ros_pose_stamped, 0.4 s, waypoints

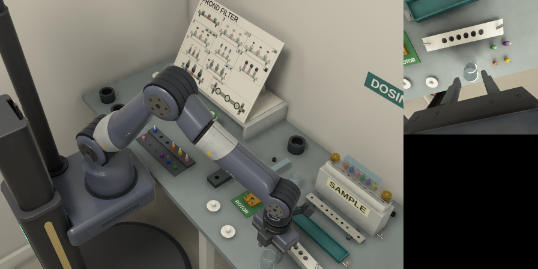R 260 -492 889, 0 0 -100, 1 -100 0, 50. Base. Camera -233 -850 1892, 43 57 -70, 79 -61 -1
pose: {position: {x: 0.2602, y: -0.4919, z: 0.8885}, orientation: {x: -1.000, y: -0.004, z: 0.001, w: 0.001}}
gripper: {position: 0.0498}
base: {forward: 0.0000, left: 0.0000, turn_left: 0.000}

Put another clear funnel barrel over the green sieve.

pose: {position: {x: 0.2594, y: -0.4905, z: 0.8481}, orientation: {x: -1.000, y: -0.004, z: 0.001, w: 0.001}}
base: {forward: -0.0002, left: 0.0000, turn_left: 0.000}
